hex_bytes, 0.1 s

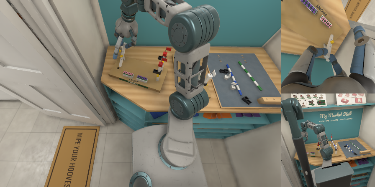R -88 456 577, -21 97 14, -88 -25 40, 10, tips 0 -14 157, 104 0 152, 0 15 158, -105 0 152. Base. Camera 674, 0 87 50, 100 0 0

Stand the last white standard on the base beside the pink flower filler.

7F181D84F81382E7EDFFF800800800800800800800800800800800800800800800
